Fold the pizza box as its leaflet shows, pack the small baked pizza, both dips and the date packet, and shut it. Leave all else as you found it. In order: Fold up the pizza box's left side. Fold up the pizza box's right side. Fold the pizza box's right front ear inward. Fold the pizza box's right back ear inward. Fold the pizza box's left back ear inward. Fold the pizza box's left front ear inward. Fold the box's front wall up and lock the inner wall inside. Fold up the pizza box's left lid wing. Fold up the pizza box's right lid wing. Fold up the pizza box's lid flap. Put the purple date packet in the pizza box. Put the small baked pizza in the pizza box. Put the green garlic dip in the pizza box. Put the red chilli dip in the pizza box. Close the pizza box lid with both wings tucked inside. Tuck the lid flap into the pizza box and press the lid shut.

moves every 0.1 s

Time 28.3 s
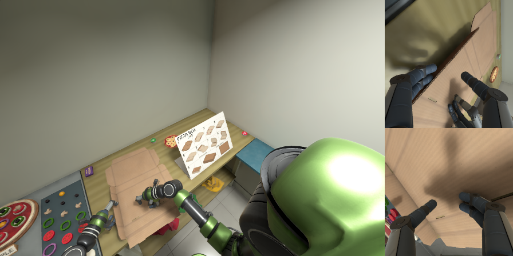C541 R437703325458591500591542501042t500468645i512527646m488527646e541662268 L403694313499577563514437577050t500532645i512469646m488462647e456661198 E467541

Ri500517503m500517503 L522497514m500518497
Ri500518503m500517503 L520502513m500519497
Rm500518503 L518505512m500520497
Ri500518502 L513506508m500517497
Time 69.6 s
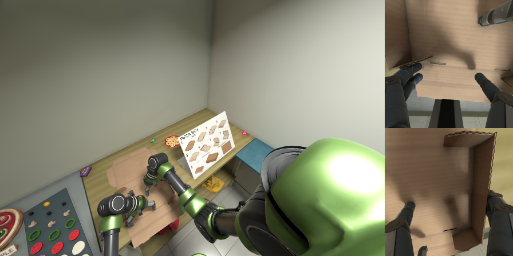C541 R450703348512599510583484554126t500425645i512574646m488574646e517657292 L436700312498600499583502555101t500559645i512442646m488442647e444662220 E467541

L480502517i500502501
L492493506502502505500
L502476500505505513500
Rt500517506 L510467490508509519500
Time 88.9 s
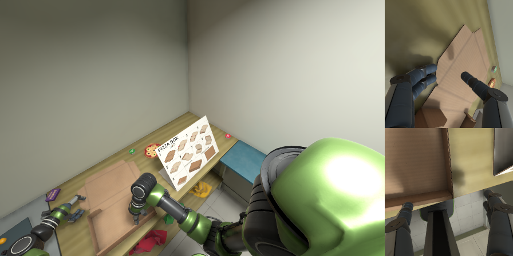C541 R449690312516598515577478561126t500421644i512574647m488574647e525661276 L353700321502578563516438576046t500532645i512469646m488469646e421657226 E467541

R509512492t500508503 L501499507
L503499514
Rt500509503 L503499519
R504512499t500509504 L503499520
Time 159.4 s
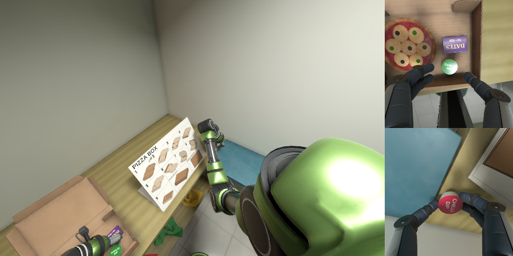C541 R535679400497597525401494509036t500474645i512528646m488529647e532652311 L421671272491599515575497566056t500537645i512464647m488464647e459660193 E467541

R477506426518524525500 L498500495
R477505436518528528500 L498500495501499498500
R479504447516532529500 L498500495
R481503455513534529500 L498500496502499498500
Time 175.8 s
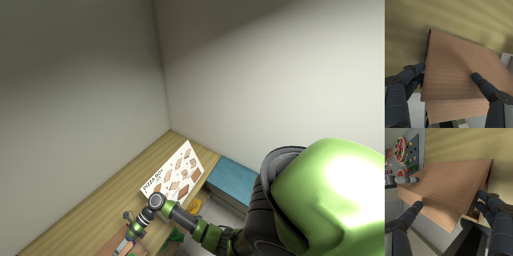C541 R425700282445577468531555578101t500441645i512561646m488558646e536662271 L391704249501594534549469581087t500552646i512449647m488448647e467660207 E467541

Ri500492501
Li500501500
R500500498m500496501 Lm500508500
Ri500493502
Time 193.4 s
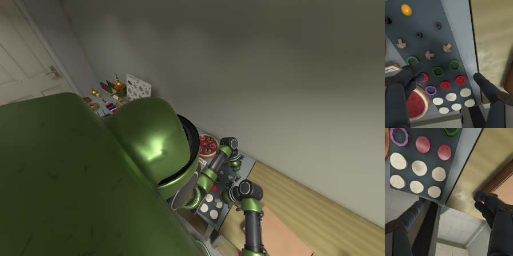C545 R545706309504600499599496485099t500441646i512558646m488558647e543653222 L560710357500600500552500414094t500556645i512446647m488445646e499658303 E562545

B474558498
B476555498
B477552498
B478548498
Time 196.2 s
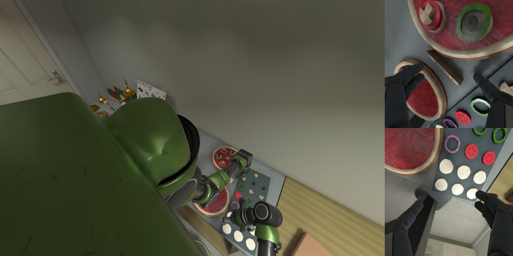C545 R553703287504600499599496485099t500441646i512558646m488558647e541659203 L566732364456590504589544492094t500556645i512446647m488445646e511653307 E562545

L509501494
L513500493
L516500494t500502500
L519500494t500504500
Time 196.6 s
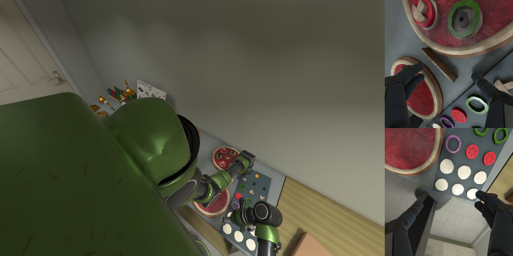C545 R553703287504600499599496485099t500441646i512558646m488558647e542659203 L570732363456590504590544492090t500552646i512446647m488445646e514652308 E562545

L521500494
L523499494t500507499
L522499494t500508499
L521499494t500509499
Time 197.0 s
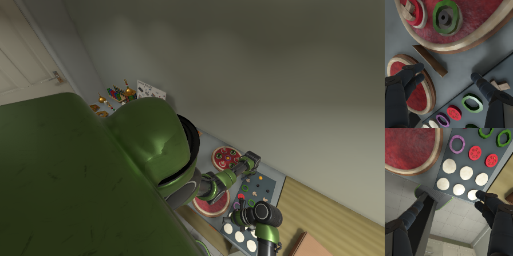C545 R553703287504600499599496485099t500441646i512558646m488558647e542659203 L577732362456590504590544492090t500552646i512446647m488445646e520650310 E562545

L518499494t500509499
L513500495t500510499
L508499496t500510498
L502497498t500510498
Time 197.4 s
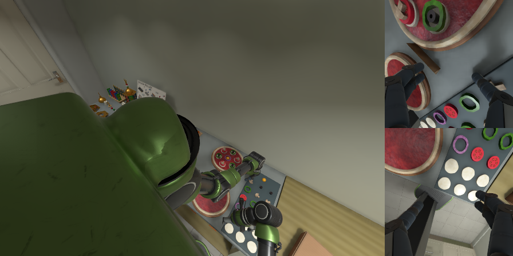C545 R553703287504600499599496485099t500441646i512558646m488558647e542659203 L582732361457590505590544492092t500554646i512446647m488445646e523648311 E562545

L497491499
L492477501t500507499
L487461504t500503499
L475450513500497498500t500496501
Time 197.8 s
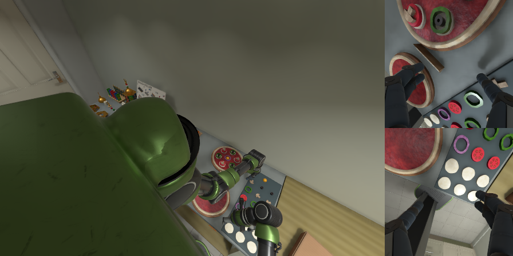C545 R553703287504600499599496485099t500441646i512558646m488558647e541659203 L580726361457590504590543492101t500563644i512446647m488445646e520650309 E562545

L462446524499494497500t500493501
L450454538499491495500
L442466549500490493500
L438480556500489492500
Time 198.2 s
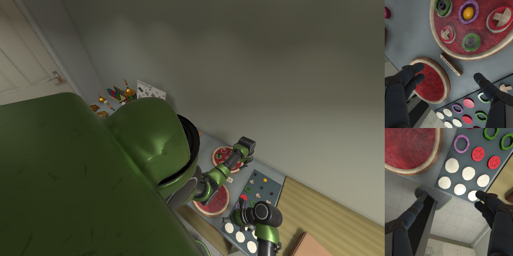C545 R553703287504600499599496485099t500441646i512558646m488558647e542659203 L566710373462593500593538500095t500557645i512446647m488445646e510653310 E562545

L437491557500489492500
L445497550501491494500
L455500541501493496500
L463501534501495497500
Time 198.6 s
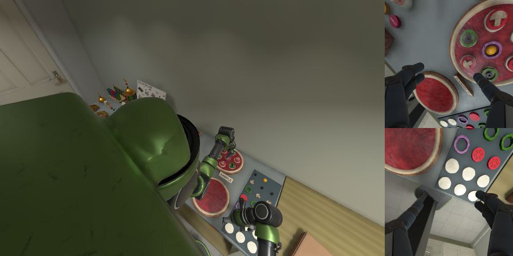C545 R553703287504600499599496485099t500441646i512558646m488558647e542659203 L547708390470595497595530510094t500556645i512446647m488445646e503653315 E562545

L465502532501495497500
L460504536501495498500
L456506539501495498500
L466504529501496498500
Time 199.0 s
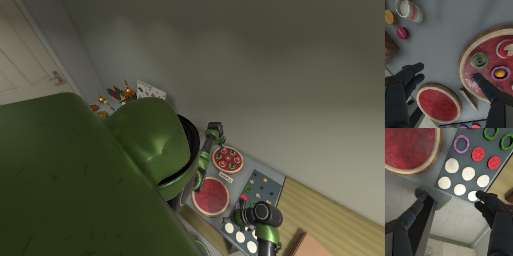C545 R553703287504600499599496485099t500441646i512558646m488558647e542659203 L534710403474596495595527516094t500556645i512446647m488445646e499651322 E562545

L481502515
hold
L499499499
hold
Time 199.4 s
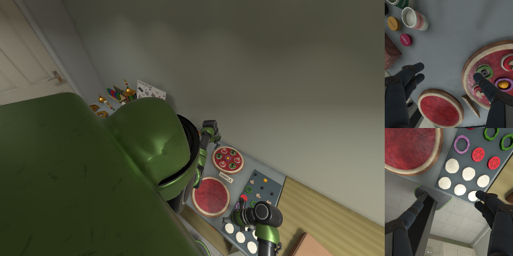C545 R553703287504600499599496485099t500441646i512558646m488558647e542659203 L529711407475597495595526518094t500556645i512446647m488445646e498650324 E562545

hold
L492507513500499500500
L485516527500498500500
L482528533500497500500
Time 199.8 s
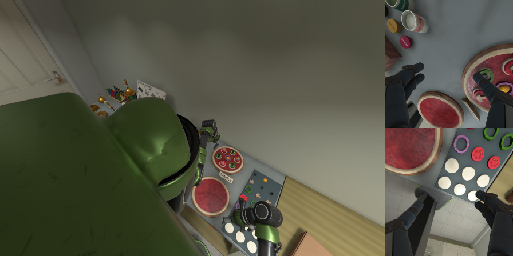C545 R553703287504600499599496485099t500441646i512558646m488558647e542659203 L527713411475597495595526519094t500556645i512446647m488445646e498648328 E562545

L484536529
L489542518
L494542509501499500500
L499535501
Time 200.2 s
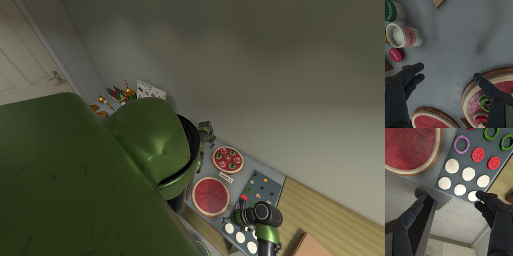C545 R553703287504600499599496485099t500441646i512558646m488558647e542659202 L523727418475597494594526521094t500556645i512446647m488445646e499641338 E562545

L503525497
L506514494
L509506493
L511502491
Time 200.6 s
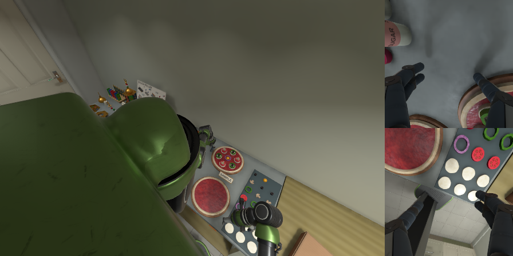C545 R553703287504600499599496485099t500441646i512558646m488558647e542659203 L525734418475597494594526521094t500556645i512446647m488445646e501639341 E562545

L513500490
L515499489
L518499488
L520499486
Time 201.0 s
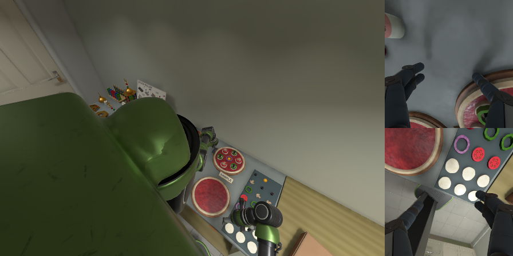C545 R553703287504600499599496485099t500441646i512558646m488558647e542659203 L530734415475597495594526522092t500554646i512446647m488445646e503640339 E562545

L521499485t500503500
L519499486
L517499487t500504500
L513499490
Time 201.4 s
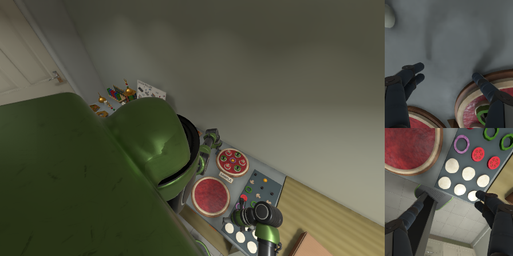C545 R553703287504600499599496485099t500441646i512558646m488558647e542659203 L536734411475597495594526522092t500554646i512446647m488445646e505642336 E562545

L509498493
L503495496t500504499
L497490498
L492476499
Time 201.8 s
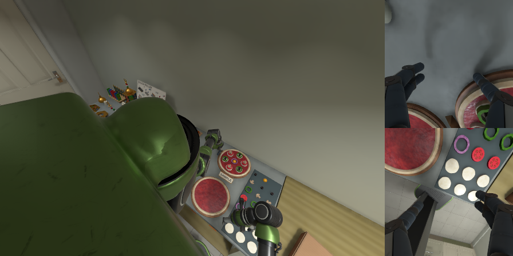C545 R553703287504600499599496485099t500441646i512558646m488558647e542659203 L538733410475597495594526522095t500557645i512446647m488445646e505643334 E562545

L487461496500501500500t500501500
L481448489500504499500t500499500
L475441480500508498500t500498500
L470442470500512497500
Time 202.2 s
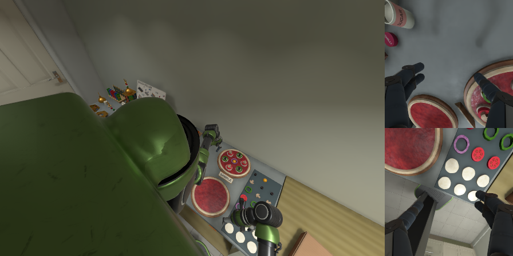C545 R553703287504600499599496485099t500441646i512558646m488558647e541659203 L532718407476597496595524518095t500557645i512446647m488445646e499649325 E562545

L467447461500515496500
L466458455500517495500
L468468454500517495500
L473478460499515496500
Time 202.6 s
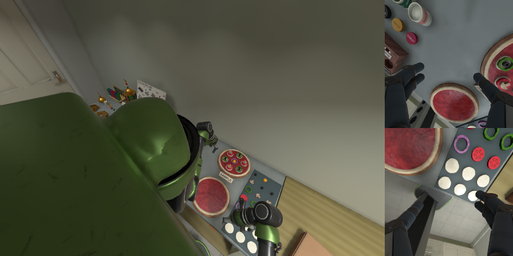C545 R553703287504600499599496485099t500441646i512558646m488558647e542659203 L522703394481598501598519500094t500557645i512446647m488445646e492656311 E562545

L479486469499512497500
L488493481
L494497491
hold
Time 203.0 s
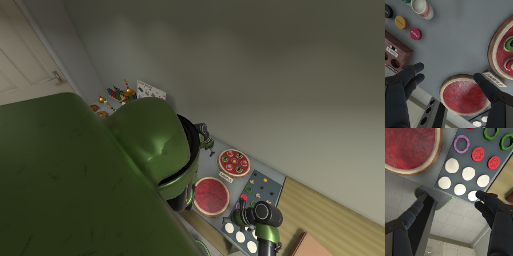C545 R553703287504600499599496485099t500441646i512558646m488558647e542659203 L517700387484599502598516490094t500557645i512446647m488445646e489658305 E562545

hold
hold
hold
hold
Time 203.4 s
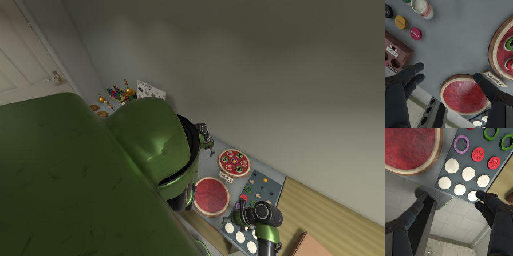C545 R553703287504600499599496485099t500441646i512558646m488558647e542659203 L517700387484599502598516490094t500557645i512446647m488445646e489658305 E562545

hold
hold
hold
hold
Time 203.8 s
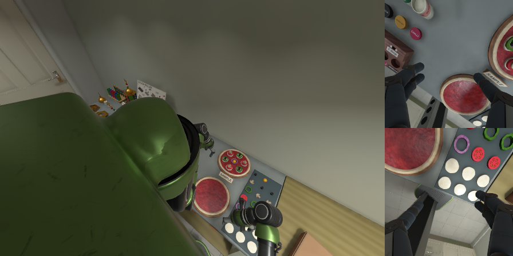C545 R553703287504600499599496485099t500441646i512558646m488558647e542659203 L517700387484599502598516490094t500557645i512446647m488445646e489658305 E562545

hold
hold
hold
hold
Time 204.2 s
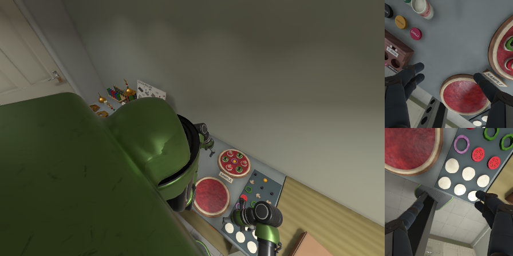C545 R553703287504600499599496485099t500441646i512558646m488558647e542659203 L517700387484599502598516490094t500557645i512446647m488445646e489658305 E562545

done
